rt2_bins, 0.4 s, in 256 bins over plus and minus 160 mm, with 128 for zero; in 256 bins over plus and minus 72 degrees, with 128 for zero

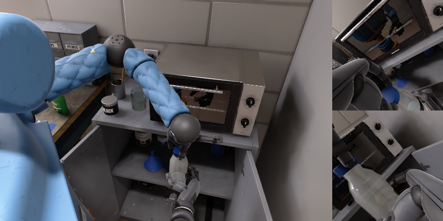R 459 90 910, 5 98 -19, 100 -6 -1, 55, tips 17 11 123, 27 81 124, 6 83 124, -16 83 121. L 461 86 1027, -3 6 -100, -47 -88 -4, 32, tips 16 -22 123, 26 -70 124, 6 -71 124, -14 -66 121. Camera 154 -334 1574, 41 69 -60, 86 -52 0

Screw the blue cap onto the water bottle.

0 128 128 128 128 128 128 150 128 128 128 128 127 128 128 128 128 128 128 128 129 127 125 128 128 128 210 128 128 128 128 128 128 128 128 128 128 128 128
